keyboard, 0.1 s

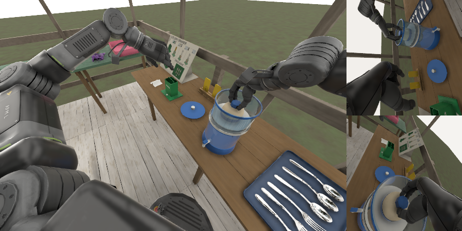R 234 304 331, 0 100 0, -12 0 99, 28, tips 14 24 124, 24 66 125, 6 66 125, -10 43 56, -22 42 51. L -49 244 517, 27 80 54, -90 0 44, 45, tips 15 -6 125, 15 -87 126, 6 -44 74, -10 -41 65, -22 -39 60. Base. Head 24 45. Camera 575, -2 75 67, 100 2 0

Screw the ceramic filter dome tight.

R> d1 f1 e11 x15
